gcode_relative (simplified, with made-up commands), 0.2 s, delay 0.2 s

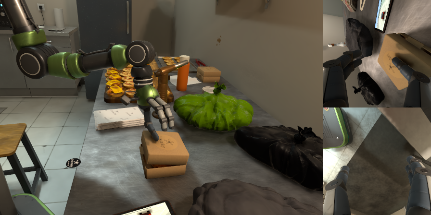R 600 -220 825, 0 0 -100, 100 0 0, 126, tips 0 -75 146, 12 74 147, -12 74 147. L 599 359 937, 73 -29 -62, -57 23 -79, 69, tips 0 44 145, 12 -43 146, -12 -43 146. Camera 889 -74 1271, -50 74 -45, 81 58 6

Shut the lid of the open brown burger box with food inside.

T1 G91 G1 X-0.2 Y-0.3 Z0.0
T2 G91 G1 X-1.1 Y-2.2 Z-3.1 A0.0 B0.0 C0.0 S69.7
